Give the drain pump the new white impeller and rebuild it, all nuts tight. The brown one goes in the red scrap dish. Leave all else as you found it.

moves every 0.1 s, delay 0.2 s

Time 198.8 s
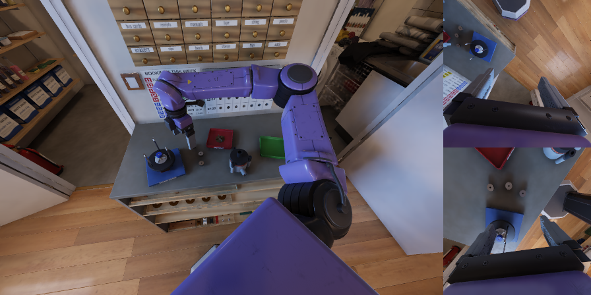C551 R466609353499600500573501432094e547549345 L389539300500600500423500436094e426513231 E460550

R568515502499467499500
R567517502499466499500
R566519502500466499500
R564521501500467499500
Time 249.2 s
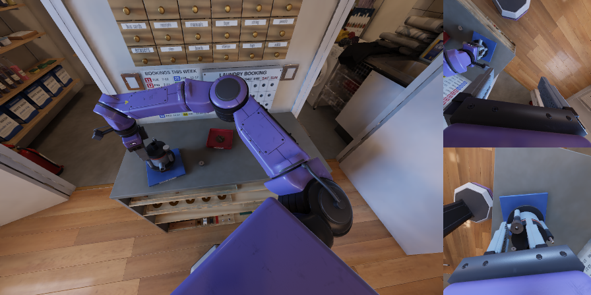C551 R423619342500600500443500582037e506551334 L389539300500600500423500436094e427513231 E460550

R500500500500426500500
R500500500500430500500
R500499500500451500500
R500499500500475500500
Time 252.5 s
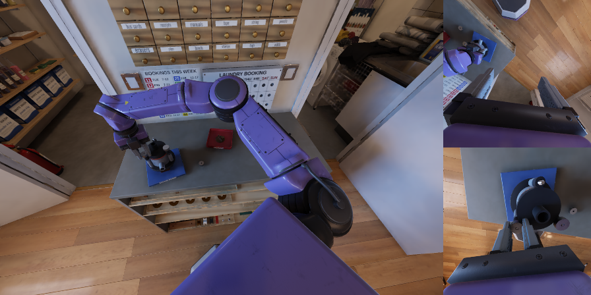C550 R423620342500600500593500538024e505552334 L389539300500600500423500436094e426513231 E460550

R500499501500575500500
R500499501501574500500
R500499501501574500500
R501499501500574500500
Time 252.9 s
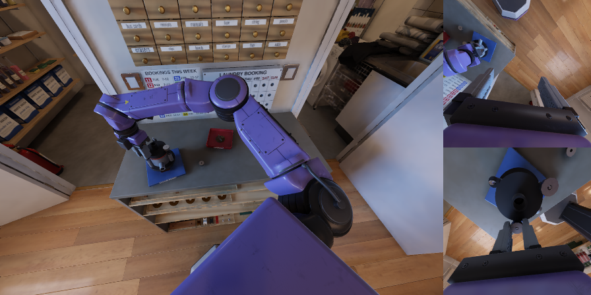C551 R423619342500600499587500451024e506551334 L389538300500600500423500436094e427513231 E460550

R501499501500574500500
R501499501500570500500
R501499501500549500500
R501499500500522500513
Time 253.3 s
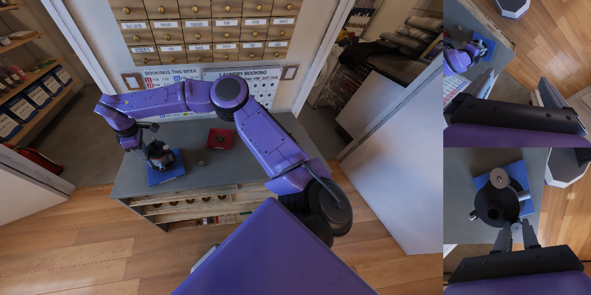C551 R423619342500600500517500401024e506551334 L389539300500600500423500436094e427513231 E460550

R501499500500483500500
R501499500500452500500
R501500500500433500500
R500500500500427500500
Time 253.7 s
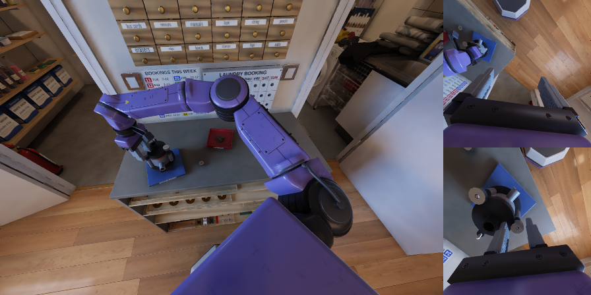C551 R423619342499600500480500402037e506551334 L389539300500600500423500436094e426513231 E460550

R500500499500426500500
R500500499500426500500
R500500500500426500500
R500500500501426500500
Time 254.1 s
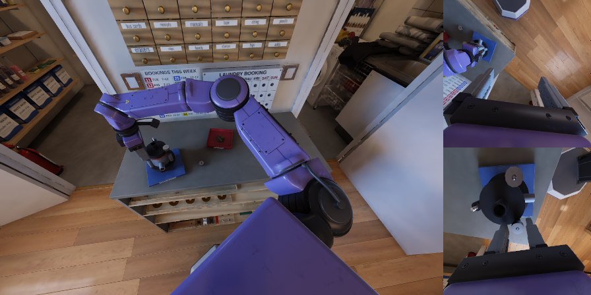C551 R423619342500600499559500419037e506551334 L389539300500600500423500436094e427513231 E460550

R500500500501426500500
R500500500500426500500
R500500500500426500500
R500500500500426500500
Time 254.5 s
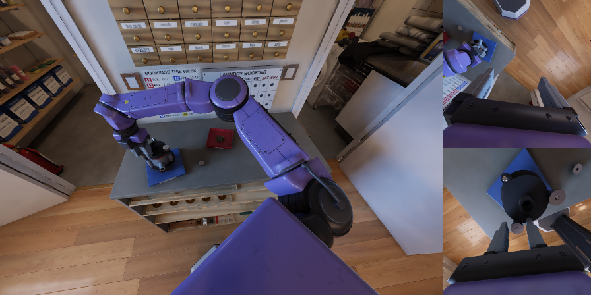C551 R423619342500600500600500495037e506551334 L389538300500600500423500436094e426513231 E460550

R500500499500426500500
R500500500500426500500
R500500500500426500500
R501500500500426500500
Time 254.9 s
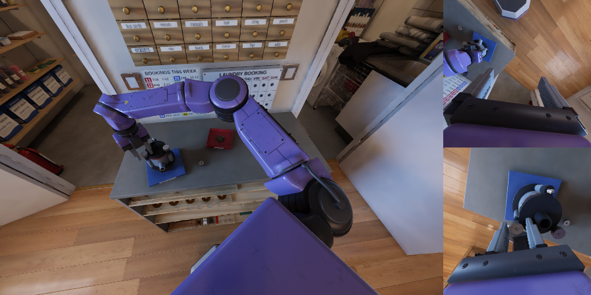C551 R423619342500600500566500575037e505551334 L389538300500600500423500436094e426513231 E460550

R501500500500426500500
R500499500500426500500
R500500500499426500500
R500499500499426500500
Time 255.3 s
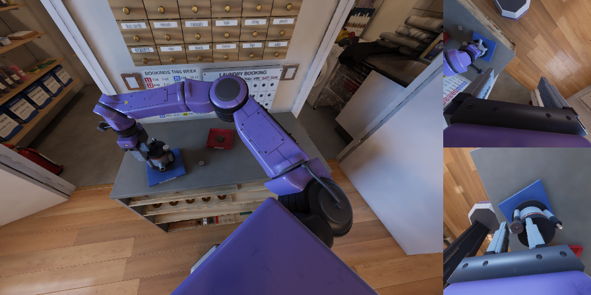C551 R423619342500600500484500599037e506551334 L389539300500600500423500436094e426513231 E460550

R500500500500426500500
R500500500500426500500
R500500500500426500500
R500500500500426500500
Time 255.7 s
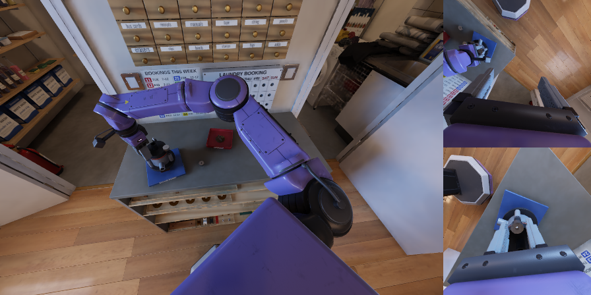C551 R423619342500600500413500549037e506551334 L389539300500600500423500436094e426513231 E460550

R500500500500426500500
R500500500500430500500
R500500500500450500500
hold
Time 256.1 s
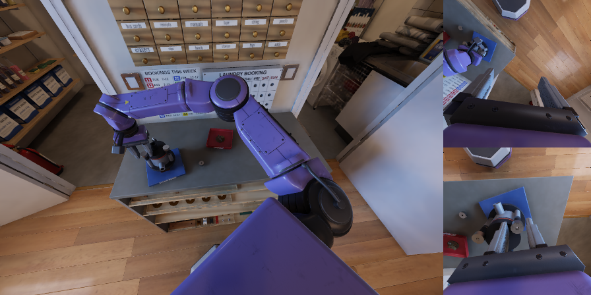C551 R423619342500600500407500463037e506551334 L389538300500600500423500436094e426513231 E460550

hold
hold
hold
R500499500500525500462
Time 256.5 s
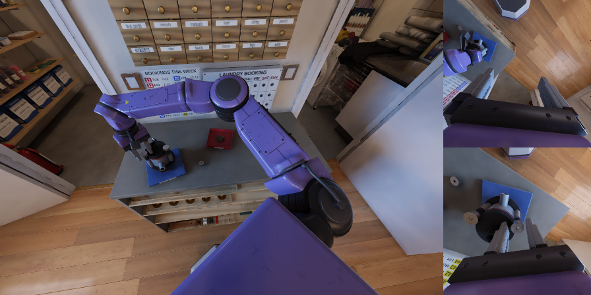C551 R423619342500600500432500427037e506551334 L389538300500600500423500436094e426513231 E460550

R500499500500549500500
R501499500500569500500e500496499
R501499500500573500500
R500499500500574500500
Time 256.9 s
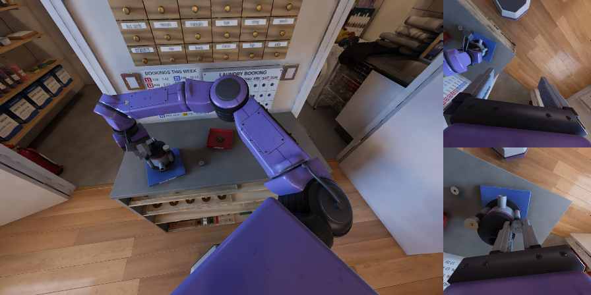C551 R423619342500600500417500445024e506551334 L389538300500600500423500436094e427513231 E460550

R500499500500574500500
R500499500500574500500
R500499500500574500500
R500499500500574500500
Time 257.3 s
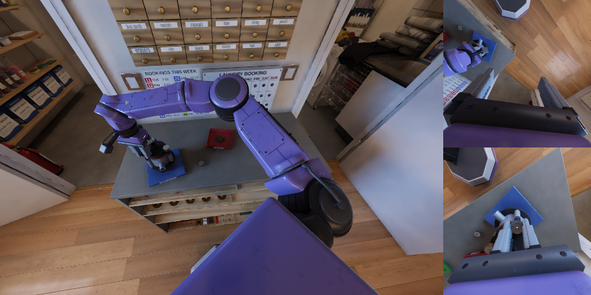C551 R423620342500600500404500529024e506551334 L389539300500600500423500436094e427513231 E460550

R500499500500574500500
R500499500500574500500
R500499500500574500500
R500499500500574500500
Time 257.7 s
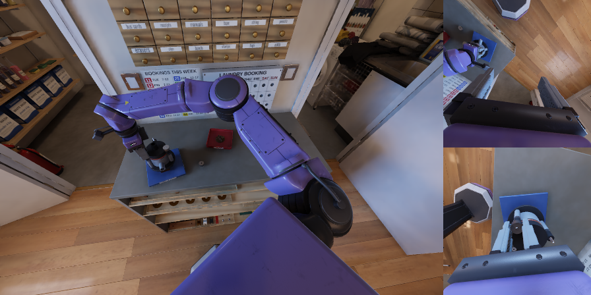C551 R423620342500600500463500593024e506551334 L389539300500600500423500436094e427513231 E460550

R500499500500574500500
R500499500500574500500
R500499500500575500500
R500499500500575500500
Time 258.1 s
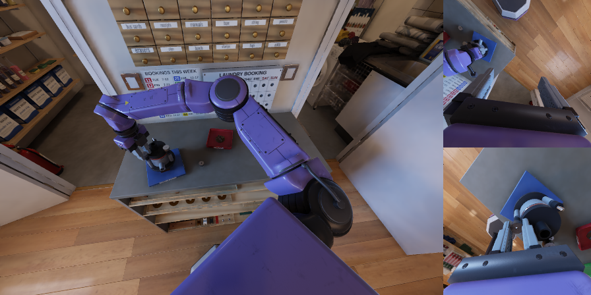C551 R423620342500600500549500587024e506552334 L389539300500600500423500436094e427513231 E460550

R500499500500575500500e500498499
R500499500500575500500
R500500500500575500500
R500500500500574500500
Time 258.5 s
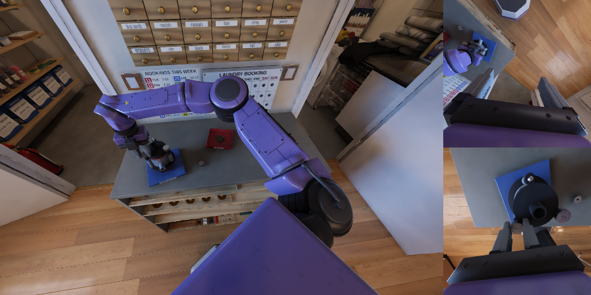C551 R423620342500600500598500518025e506552334 L389539300500600500423500436094e427513231 E460550

R500500500500575500500
R500500500500575500500
R500500500500572500500
R500500500500551500500
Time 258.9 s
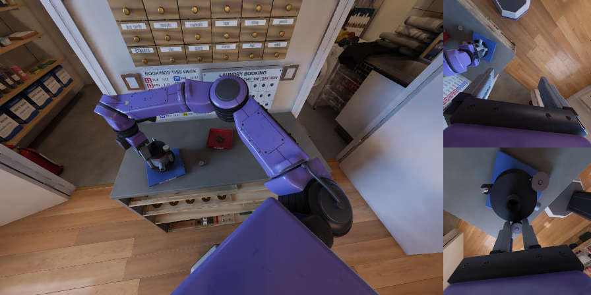C551 R423620342500600500576500435025e505552334 L389539300500600500423500436094e426513231 E460550

R500500500500527500500
hold
hold
hold
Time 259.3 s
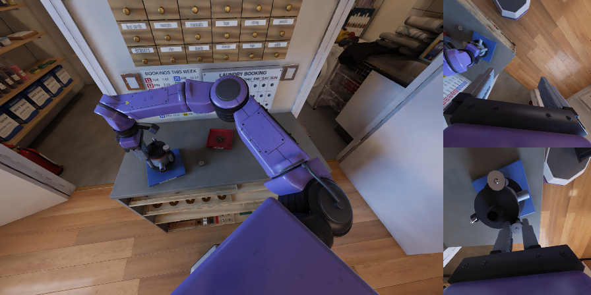C551 R423620342500600500521500402023e506552334 L389539300500600500423500436094e427513231 E460550

R500500500500512500500
R500500500500521500500
R500500500500521500500
hold
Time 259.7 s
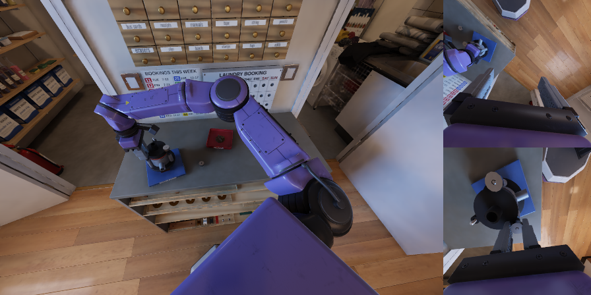C551 R423620342500600500514500401024e506552334 L389539300500600500423500436094e427513231 E460550

hold
hold
R500500500500501500513
hold
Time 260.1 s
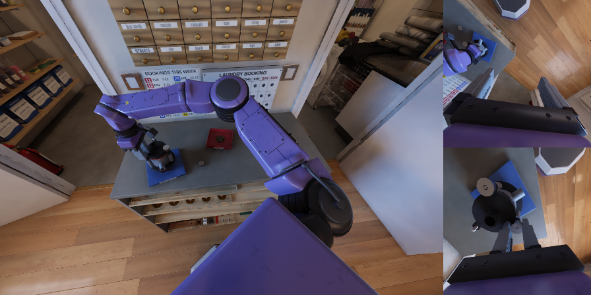C551 R423620342500600500500500400024e506552334 L389539300500600500423500436094e427513231 E460550

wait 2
R500499500
R500494500
R500486500
R500476500
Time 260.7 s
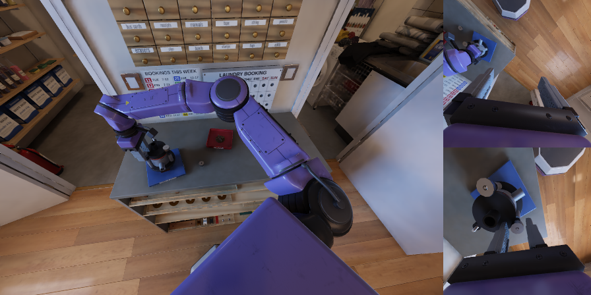C551 R423620342500600500499500400037e506552334 L389539300500600500423500436094e427513231 E460550

R502469500500497500500
R512463502500483500500
R525462505500467500500
R541463510500455500500
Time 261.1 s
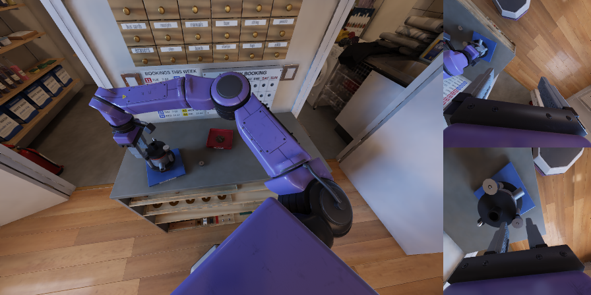C551 R423613342500600500500500400037e506549333 L389539300500600500423500436094e427513231 E460550

R552468513500451500500
R560477515500450499500
R563487515500450499500
R563501515500450499500
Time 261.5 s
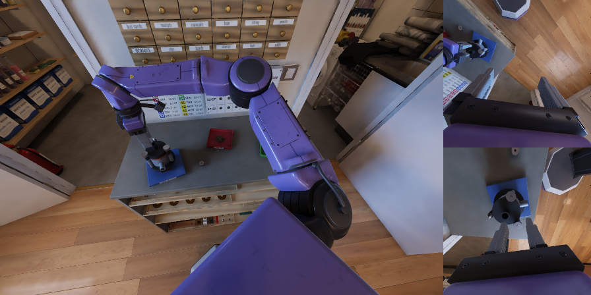C551 R434600345499600500544501410037e519541337 L389539300500600500423500436094e427513231 E460550

R561515515500450499500
R555531514500450499500
R548543512500450499500
R539553509500451499500
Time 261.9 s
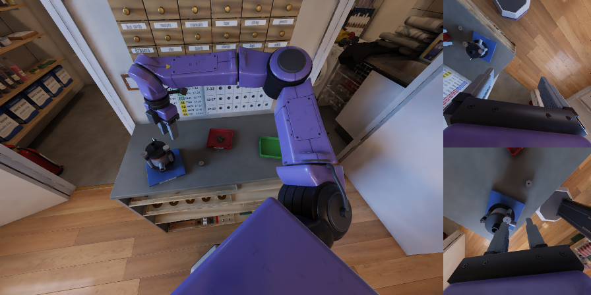C551 R456598350499600500587501451037e540539341 L389539300500600500423500436094e426513231 E460550

R530559506500451499500
R521563504500450499500
R515564503500450499500
R510562502500450500500
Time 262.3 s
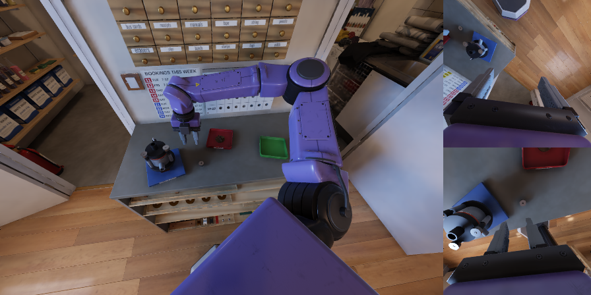C551 R470615353499600500600501508037e553546343 L389539300500600500423500436094e426513231 E460550

R507557502500451500500
R504548501500451501500
R502537501500453500500
R500522500500467501500
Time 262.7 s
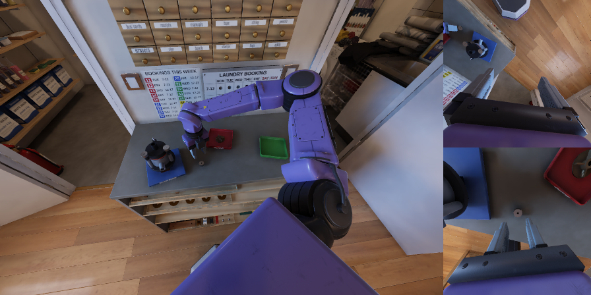C551 R475637354500600500577500564037e553554346 L389539300500600500423500436094e427513231 E460550

hold
hold
hold
R500499500500500500500
